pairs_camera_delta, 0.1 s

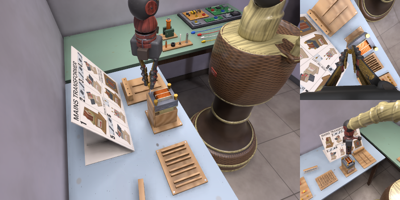R -2 -70 704, 5 67 74, 96 18 -23, 13. Base. Camera 680, -6 -68 -73

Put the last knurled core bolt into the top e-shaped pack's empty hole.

position x=+0 y=+3 z=+3 grip=-5 | base forward=+0 left=+0 turn_left=+0.0
